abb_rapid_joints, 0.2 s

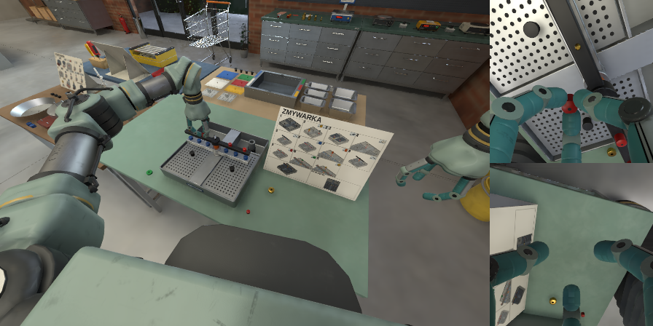R joints 111 70 -102 114 -119 116 35, 411 -382 286, 0 0 -100, -87 50 0, 48, tips 0 -32 147, 28 16 147, -28 16 147. L joints 85 40 -83 74 -132 113 -13, 589 293 196, -1 -1 -100, 98 -18 -1, 9, tips 0 11 146, 12 -7 146, -12 -7 146. Torso joints 474. Base. Camera 101 14 654, 62 13 -78, 20 -98 0
T_ROB_R: MoveAbsJ [111.0,70.2,-101.8,113.8,-118.8,115.5,34.6], vmax, fine, tool0;
T_ROB_R: g_MoveTo 48.0;
T_ROB_R: Set_thumb [0.0,-31.9,146.8];
T_ROB_R: Set_index [28.0,15.7,147.1];
T_ROB_R: Set_middle [-27.7,16.1,146.9];
T_ROB_L: MoveAbsJ [84.6,39.6,-82.6,74.2,-131.8,113.3,-13.1], vmax, fine, tool0;
T_ROB_L: g_MoveTo 9.1;
T_ROB_L: Set_thumb [0.0,10.7,145.7];
T_ROB_L: Set_index [11.6,-6.5,145.9];
T_ROB_L: Set_middle [-12.0,-6.8,146.0];
Set_torso [473.8];
Set_base [0.0,0.0,0.0];

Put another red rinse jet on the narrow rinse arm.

T_ROB_R: MoveAbsJ [111.1,70.3,-101.8,113.8,-118.8,115.6,34.6], vmax, fine, tool0;
T_ROB_R: g_MoveTo 48.4;
T_ROB_R: Set_thumb [0.0,-32.3,146.7];
T_ROB_R: Set_index [28.1,15.8,147.0];
T_ROB_R: Set_middle [-28.5,15.5,146.8];
T_ROB_L: MoveAbsJ [85.5,37.2,-82.8,62.7,-132.4,112.7,-12.9], vmax, fine, tool0;
T_ROB_L: g_MoveTo 0.0;
T_ROB_L: Set_thumb [0.0,0.9,140.5];
T_ROB_L: Set_index [-3.2,0.0,137.9];
T_ROB_L: Set_middle [2.3,0.8,137.5];
Set_base [0.1,0.1,0.0];
